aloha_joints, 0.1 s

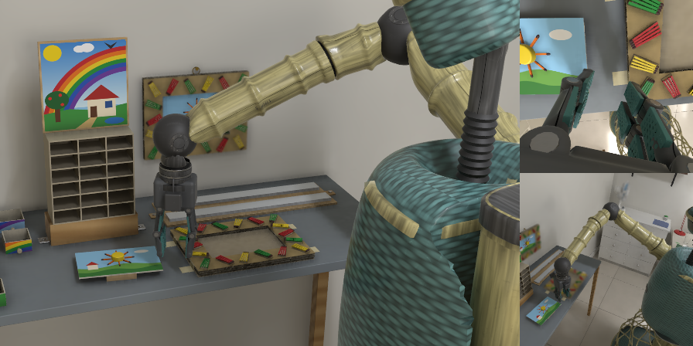R joints 115 8 61 96 116 64 -74, 686 152 843, -1 0 -100, -51 -86 0, 44. Torso joints 515. Base. Camera -744 789 1641, 80 -46 -38, -49 -87 4
[2.015, 0.144, 1.056, 1.681, 2.016, 1.122, -1.292, 0.39, 0.515, 0.000, 0.000, 0.000]

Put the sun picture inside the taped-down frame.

[1.964, 0.060, 1.089, 1.523, 2.026, 1.174, -1.446, 0.39, 0.515, 0.000, 0.000, -0.001]
